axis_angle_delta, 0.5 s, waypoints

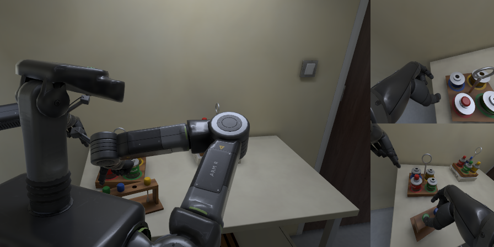R 363 121 150, 4 38 -92, 100 -7 1, 29, tips 15 16 124, 15 77 126, 6 44 74, -10 40 66, -21 39 60. L 506 317 169, 25 -28 -93, -75 -66 0, 29, tips 15 -16 124, 16 -77 126, 6 -44 74, -10 -40 66, -22 -39 60. Base. Camera -221 -315 649, 87 28 -41, 32 -95 3

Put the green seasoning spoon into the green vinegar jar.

right position: -1.5 0.3 -1.2; rotation: -0.57 0.82 0.00 0.5; gripper: 2.7; thumb: 0.0 0.3 0.0; index: 0.0 -0.3 0.0; middle: 0.0 0.0 0.0; ring: 0.0 0.0 0.0; little: 0.0 0.0 0.0
left position: 0.0 0.0 0.0; gripper: 2.9; thumb: 0.1 0.0 0.0; index: 0.0 0.0 0.0; middle: 0.0 0.0 0.0; ring: 0.0 0.0 0.0; little: 0.0 0.0 0.0
base: 0.0 0.0 0.0
